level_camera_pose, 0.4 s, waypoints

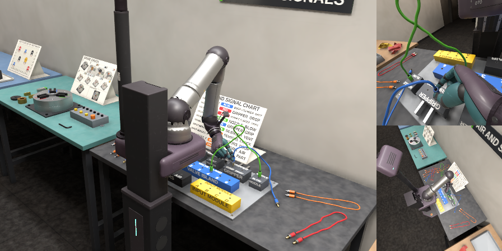R 223 825 1524, 68 65 -32, -43 0 -90, 1, tips 13 35 124, 16 58 125, 7 45 63, -10 43 56, -22 42 51. Base. Camera 1726, 1 40 92, 100 -2 0
R556706631568565468457500410001t500500500i500500500m500500500r500500500l500500500 B500500500

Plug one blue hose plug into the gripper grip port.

R556707631568565468458500409000t506532485i507468483r501499501 B499501501
